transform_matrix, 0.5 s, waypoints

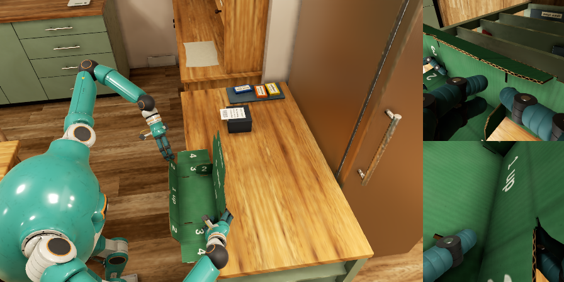R 572 -58 878, 14 88 -46, 84 14 52, 31, tips 0 -24 144, 12 25 147, -12 24 147. L 417 210 941, 29 -63 -72, 10 77 -64, 11, tips 0 14 145, 12 -13 147, -12 -13 147. Base. Camera 490 -683 1898, 8 70 -71, 99 -14 -3
right matrix: -0.517 0.844 0.141 0.572 0.462 0.137 0.876 -0.058 0.720 0.518 -0.461 0.878; gripper: 0.031; thumb: 0.000 -0.024 0.144; index: 0.012 0.025 0.147; middle: -0.012 0.024 0.147
left matrix: -0.952 0.096 0.291 0.417 -0.117 0.766 -0.633 0.210 -0.284 -0.636 -0.718 0.941; gripper: 0.011; thumb: 0.000 0.014 0.145; index: 0.012 -0.013 0.147; middle: -0.012 -0.013 0.147
base: 0.000 0.000 0.000

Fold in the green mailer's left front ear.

right matrix: -0.516 0.845 0.139 0.571 0.472 0.146 0.869 -0.059 0.714 0.515 -0.474 0.867; gripper: 0.044; thumb: 0.000 -0.039 0.147; index: 0.012 0.021 0.146
left matrix: -0.959 0.096 0.266 0.409 -0.102 0.761 -0.641 0.234 -0.264 -0.642 -0.720 0.878; gripper: 0.010; thumb: 0.000 0.015 0.146
